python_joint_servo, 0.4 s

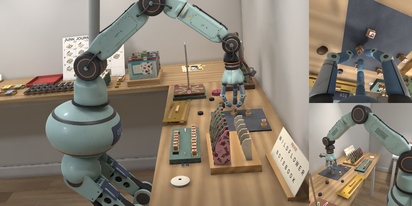R joints -1 37 83 0 51 101, 554 6 60, 0 0 -100, -17 -98 0, 22, tips 0 -19 147, 17 10 147, -17 10 147. Torso joints 228. Base. Camera 525 -1549 604, -18 93 -31, 98 16 -11
arm.servo_j([-0.010, 0.642, 1.445, -0.001, 0.884, 1.757])
arm.gripper.move(0.022)
arm.move_thumb(0.000, -0.019, 0.147)
arm.move_index(0.017, 0.010, 0.147)
arm.move_middle(-0.017, 0.010, 0.147)
torso.move(0.228)
base.move(0.000, 0.000, 0.000)

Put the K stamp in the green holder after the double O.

arm.servo_j([-0.009, 0.661, 1.450, 0.001, 0.860, 1.754])
arm.gripper.move(0.023)
arm.move_middle(-0.016, 0.010, 0.147)
